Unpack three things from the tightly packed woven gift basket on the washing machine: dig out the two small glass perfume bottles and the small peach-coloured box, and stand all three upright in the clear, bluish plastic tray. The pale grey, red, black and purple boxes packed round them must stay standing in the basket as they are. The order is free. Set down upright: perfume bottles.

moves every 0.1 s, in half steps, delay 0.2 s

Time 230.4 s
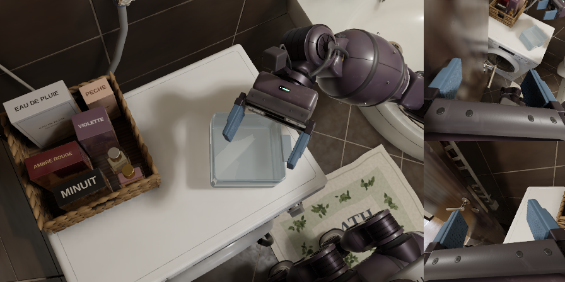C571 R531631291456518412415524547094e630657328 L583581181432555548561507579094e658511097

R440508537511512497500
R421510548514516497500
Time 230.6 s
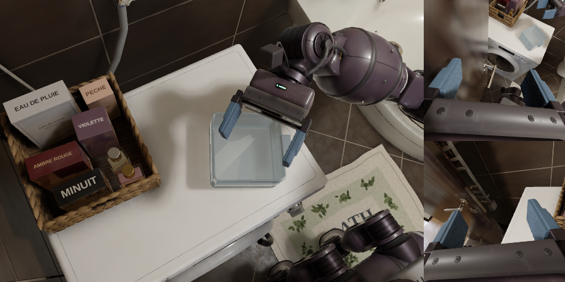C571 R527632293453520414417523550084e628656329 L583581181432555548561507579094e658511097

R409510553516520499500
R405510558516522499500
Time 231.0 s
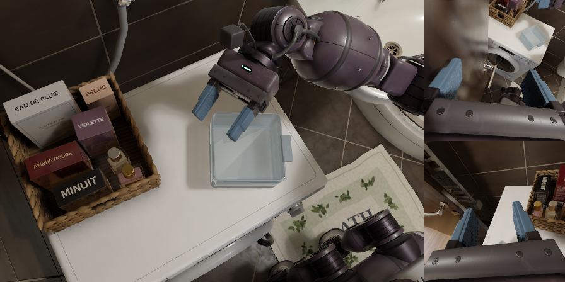C571 R512634302445528421423519561054e620652332 L583581181432555548561507579094e658511097

R404512559517522497500
R404510559517522497500e431466504
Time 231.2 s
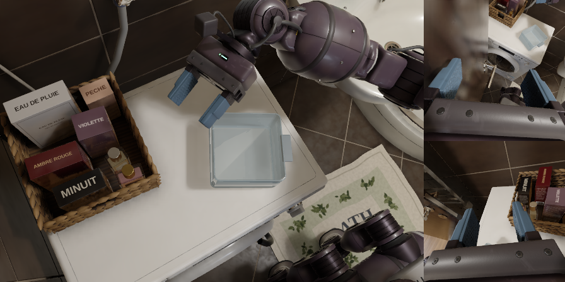C571 R502635308440533427428516567054e613649334 L583581181432555548561507579094e658511097

R404510559517522497500e429466500
R405512560520524497500e431464498
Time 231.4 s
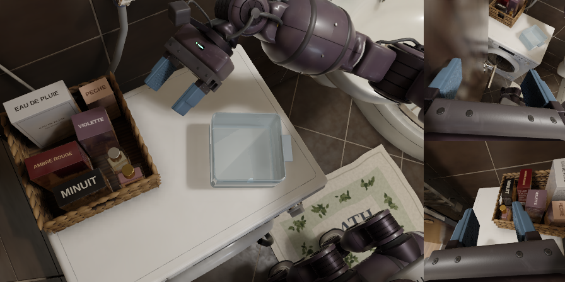C571 R492636315435538434433513573054e606645335 L583581181432555548561507579094e658511097

R408514561520526497500
R422514552517524497500
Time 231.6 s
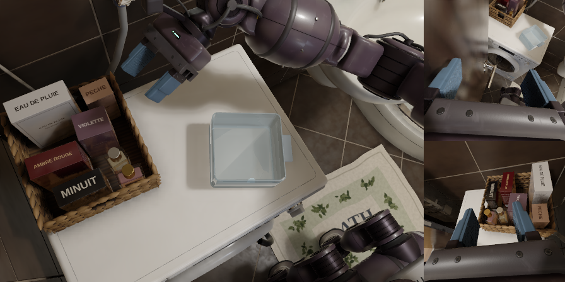C571 R483637321431542441439509578054e599642335 L583581181432555548561507579094e658511097

R439518541514518497500
R452528531510512499500
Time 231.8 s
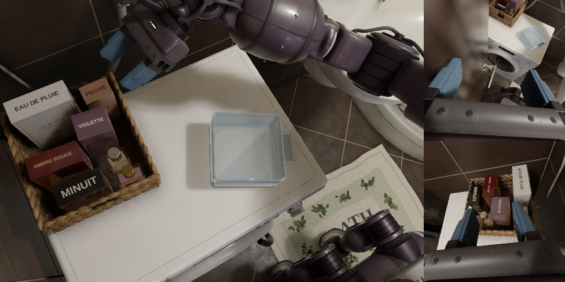C571 R473639327427546450446505584054e592638335 L583581181432555548561507579094e658511097

R460540525506506500500
R473546515
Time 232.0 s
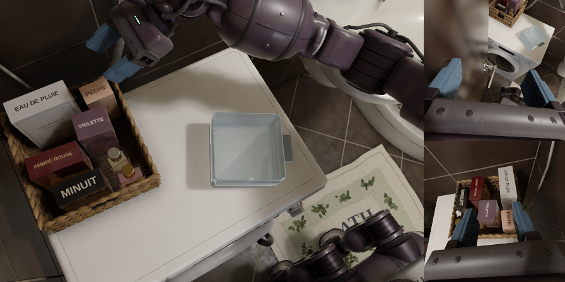C571 R468641331425549456450501587054e587635334 L583581181432555548561507579094e658511097

R487538507
R496524501
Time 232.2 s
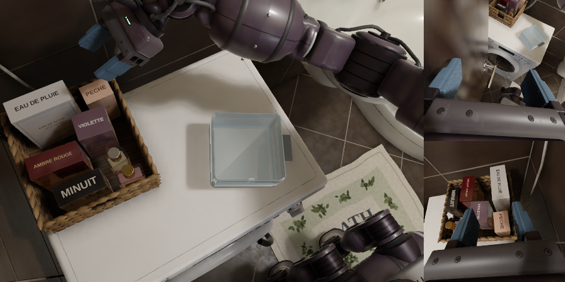C571 R464645333424550458452500587054e583634332 L583581181432555548561507579094e658511097

R500510500
R500504500
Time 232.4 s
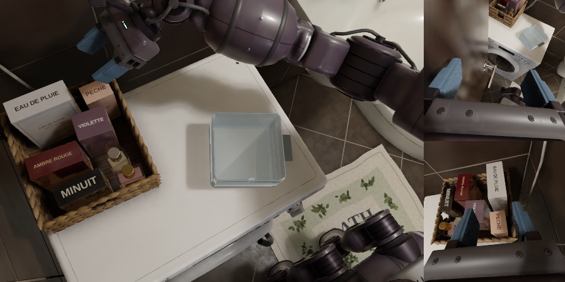C571 R463649333424550458452500588054e581635331 L583581181432555548561507579094e658511097

hold
hold
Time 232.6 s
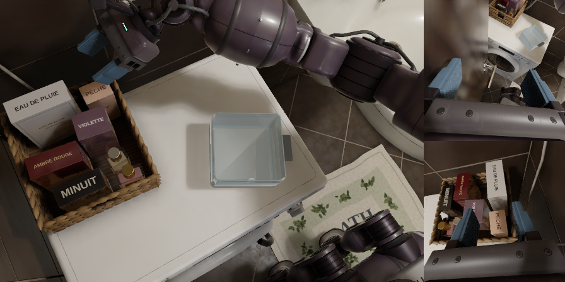C571 R463649333424550458452500588054e581636330 L583581181432555548561507579094e658511097

R500508500
R501520499
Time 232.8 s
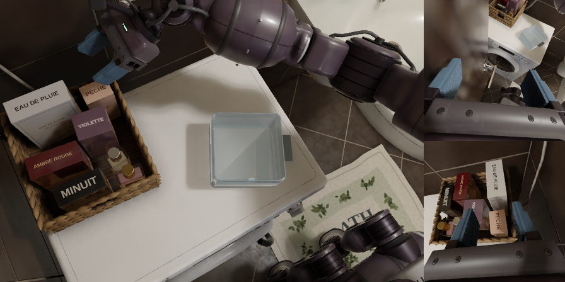C571 R463650333424550458452500588054e581636330 L583581181432555548561507579094e658511097

R501538499
R503550500
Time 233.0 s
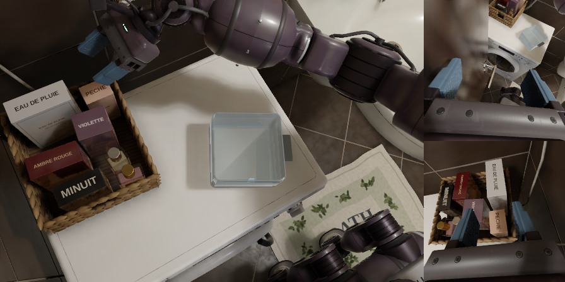C571 R463651333424550458452500588054e581636330 L583581181432555548561507579094e658511097

R501558499
R501558499e494522480
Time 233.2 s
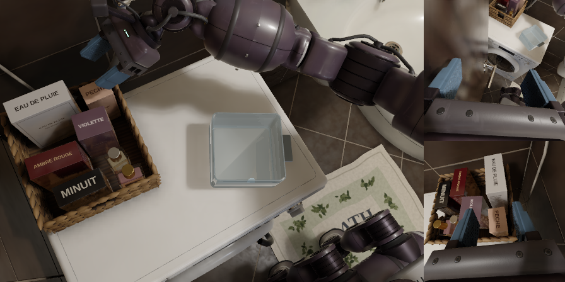C571 R463655333424550458452500588054e581637330 L583581181432555548561507579094e658511097

R501552499500498500500e493520479
R501544499e493516482
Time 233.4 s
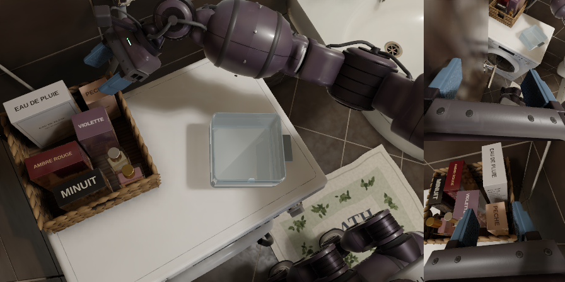C571 R464661333424550458452500588054e582639328 L583581181432555548561507579094e658511097

R500534500
R500526500501502499460
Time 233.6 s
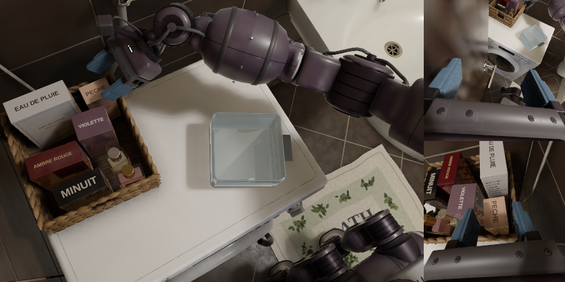C571 R464666333425550457451500587054e581641326 L583581181432555548561507579094e658511097

R500516500501500499460
R499508501500500500460
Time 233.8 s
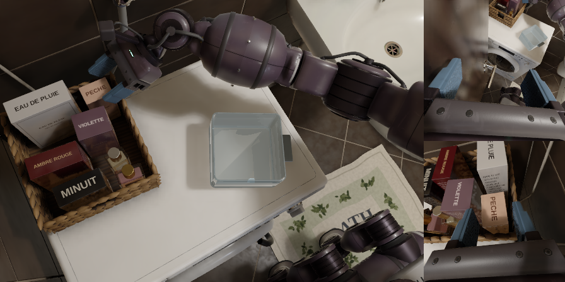C571 R464670333425550457451500587054e580643324 L583581181432555548561507579094e658511097

R499502501500500500460
R500502500500500500460
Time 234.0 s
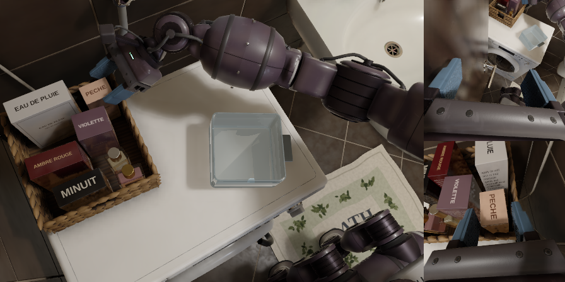C571 R464671333425551458451500587044e580643324 L583581181432555548561507579094e658511097

hold
hold
hold
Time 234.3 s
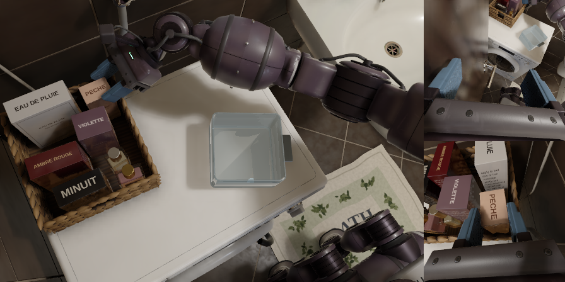C571 R464671333425550458451500587040e580643323 L583581181432555548561507579094e658511097

hold
R501488501
R500472500
R500444500
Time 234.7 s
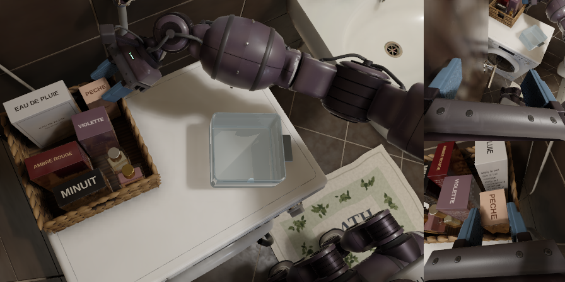C571 R464671333425550458451500587040e580643323 L583581181432555548561507579094e658511097

R501424499
R501414499
